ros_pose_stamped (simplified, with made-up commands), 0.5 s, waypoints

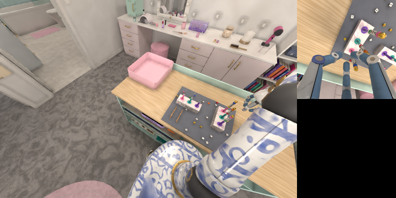R 553 -140 205, 0 2 -100, 7 100 2, 24, tips 0 -20 147, 17 10 147, -17 10 146. Base. Camera 0 190 715, 47 31 -83, 55 -83 0
pose: {position: {x: 0.5530, y: -0.1397, z: 0.2046}, orientation: {x: -0.035, y: -0.999, z: -0.009, w: 0.001}}
gripper: {position: 0.0235}
thumb: {thumb_x: 0.0000, thumb_y: -0.0199, thumb_z: 0.1468}
index: {index_x: 0.0172, index_y: 0.0100, index_z: 0.1467}
middle: {middle_x: -0.0168, middle_y: 0.0097, middle_z: 0.1463}
base: {forward: 0.0000, left: 0.0000, turn_left: 0.000}

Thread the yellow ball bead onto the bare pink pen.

pose: {position: {x: 0.5566, y: -0.1544, z: 0.0583}, orientation: {x: -0.009, y: -1.000, z: -0.013, w: 0.001}}
gripper: {position: 0.0237}
thumb: {thumb_x: 0.0000, thumb_y: -0.0205, thumb_z: 0.1468}
index: {index_x: 0.0171, index_y: 0.0104, index_z: 0.1467}
middle: {middle_x: -0.0163, middle_y: 0.0095, middle_z: 0.1464}
base: {forward: 0.0000, left: -0.0001, turn_left: 0.000}
